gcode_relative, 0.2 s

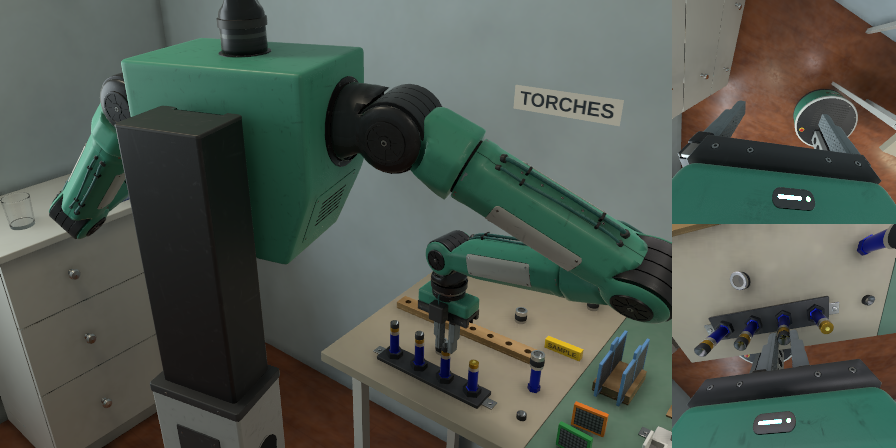R 243 -284 881, 0 0 -100, -25 -97 0, 18. L 453 479 993, 0 0 -100, 0 -100 0, 110. Base. Camera -763 -580 1661, 79 42 -44, 45 -89 -4

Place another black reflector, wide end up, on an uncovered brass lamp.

T1 G91 G1 X0.0 Y-1.0 Z-0.7 A0.0 B0.2 C0.0 S32.1
